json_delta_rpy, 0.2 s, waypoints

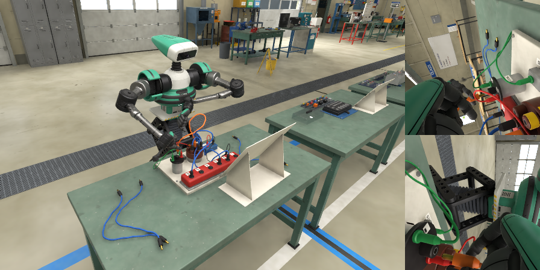R 434 -268 180, 0 76 -65, -100 1 0, 2, tips 14 35 125, 16 58 125, 7 45 63, -10 43 56, -22 42 51. L 312 -113 190, 88 -11 -46, 10 99 -5, 15, tips 15 -26 125, 15 -67 125, 7 -44 74, -10 -41 66, -22 -39 60. Base. Camera 1427 -936 917, -67 57 -48, 63 78 4

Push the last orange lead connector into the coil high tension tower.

{"right": {"position": {"x": -3.8, "y": -2.0, "z": -8.6}, "rotation": {"roll": 0.3, "pitch": 0.7, "yaw": 0.0}, "grip": 0.01, "thumb": {"thumb_x": 4.0, "thumb_y": 16.0, "thumb_z": -6.0}, "index": {"index_x": 2.2, "index_y": -15.0, "index_z": -5.5}, "middle": {"middle_x": 0.0, "middle_y": -0.5, "middle_z": 0.6}, "ring": {"ring_x": 0.6, "ring_y": -1.2, "ring_z": 0.3}, "little": {"little_x": 0.4, "little_y": 0.0, "little_z": 0.0}}, "left": {"position": {"x": -0.8, "y": -0.1, "z": 0.0}, "rotation": {"roll": 0.2, "pitch": 0.0, "yaw": 0.5}, "thumb": {"thumb_x": -0.2, "thumb_y": -0.1, "thumb_z": 0.0}, "index": {"index_x": -1.0, "index_y": 0.1, "index_z": -0.1}, "middle": {"middle_x": 0.0, "middle_y": 0.8, "middle_z": 0.0}, "ring": {"ring_x": 0.0, "ring_y": 0.0, "ring_z": -0.6}, "little": {"little_x": 0.1, "little_y": 0.0, "little_z": -0.6}}, "base": {"forward": -0.1, "left": -0.5, "turn_left": 0.0}}
